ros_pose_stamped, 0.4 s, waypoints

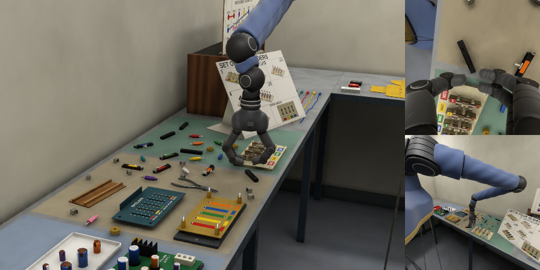R 487 -421 880, -1 1 -100, 95 -32 -1, 22, tips 0 -23 158, 15 21 160, -15 22 160. Base. Camera 902 998 1465, -18 -93 -32, -98 18 2
pose: {position: {x: 0.4874, y: -0.4212, z: 0.8800}, orientation: {x: -0.813, y: -0.582, z: 0.000, w: 0.004}}
gripper: {position: 0.0222}
thumb: {thumb_x: 0.0000, thumb_y: -0.0231, thumb_z: 0.1585}
index: {index_x: 0.0152, index_y: 0.0215, index_z: 0.1600}
middle: {middle_x: -0.0152, middle_y: 0.0216, middle_z: 0.1603}
base: {forward: 0.0000, left: 0.0000, turn_left: 0.000}

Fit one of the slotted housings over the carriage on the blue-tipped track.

pose: {position: {x: 0.4886, y: -0.4209, z: 0.8506}, orientation: {x: -0.810, y: -0.586, z: 0.000, w: 0.005}}
gripper: {position: 0.0226}
thumb: {thumb_x: 0.0000, thumb_y: -0.0235, thumb_z: 0.1587}
index: {index_x: 0.0152, index_y: 0.0220, index_z: 0.1605}
middle: {middle_x: -0.0152, middle_y: 0.0220, middle_z: 0.1604}
